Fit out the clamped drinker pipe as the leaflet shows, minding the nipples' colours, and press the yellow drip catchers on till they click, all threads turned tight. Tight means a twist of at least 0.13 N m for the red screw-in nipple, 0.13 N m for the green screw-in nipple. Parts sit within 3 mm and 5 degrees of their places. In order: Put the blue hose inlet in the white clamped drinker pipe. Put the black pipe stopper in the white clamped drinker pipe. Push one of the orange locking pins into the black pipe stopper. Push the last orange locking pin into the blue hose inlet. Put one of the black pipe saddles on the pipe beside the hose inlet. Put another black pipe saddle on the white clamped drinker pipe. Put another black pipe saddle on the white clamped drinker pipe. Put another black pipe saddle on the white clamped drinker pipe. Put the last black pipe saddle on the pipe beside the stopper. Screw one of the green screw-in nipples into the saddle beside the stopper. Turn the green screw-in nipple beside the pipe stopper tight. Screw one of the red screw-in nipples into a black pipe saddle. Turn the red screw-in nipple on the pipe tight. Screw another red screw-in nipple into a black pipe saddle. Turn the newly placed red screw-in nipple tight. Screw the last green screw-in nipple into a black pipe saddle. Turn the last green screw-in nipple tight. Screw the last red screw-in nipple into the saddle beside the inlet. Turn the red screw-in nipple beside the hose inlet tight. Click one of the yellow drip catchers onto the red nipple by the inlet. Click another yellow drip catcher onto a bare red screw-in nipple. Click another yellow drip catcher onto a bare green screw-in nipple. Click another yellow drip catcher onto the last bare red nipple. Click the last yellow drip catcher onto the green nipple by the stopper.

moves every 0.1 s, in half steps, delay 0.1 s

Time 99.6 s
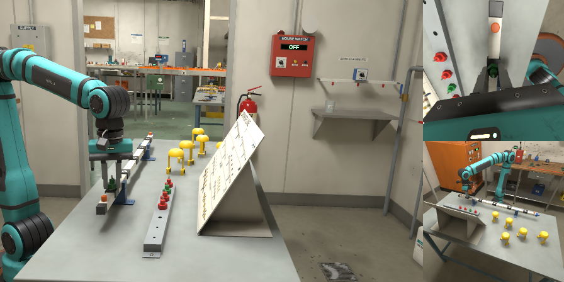C514 R438597480500600500404500473022

R498498501500534500500
R498498499500566500500
R498498500500602500500
R498498500500626500500
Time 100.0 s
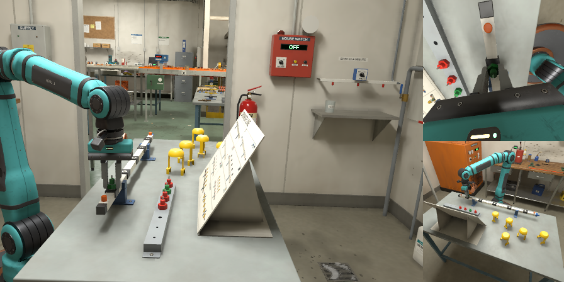C514 R438597480500600500400500502022

R498498500500640500500
R498498500500644500500
R498498501500646500500
R498498501500646500500
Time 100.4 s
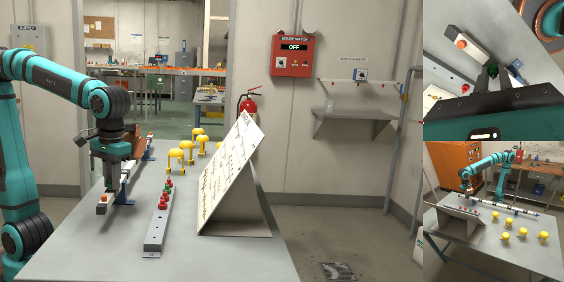C514 R439597480500600500431500572022

R499498501500646500500
R497498501500646500500
R497498501500646500500
R498498502500646500500
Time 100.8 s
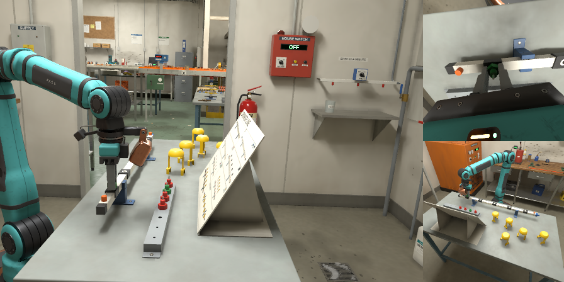C514 R439597479500600500506500600022

R498498502500646500500
R498496501500646500500
R498496501500646500500
R498496501500646500500
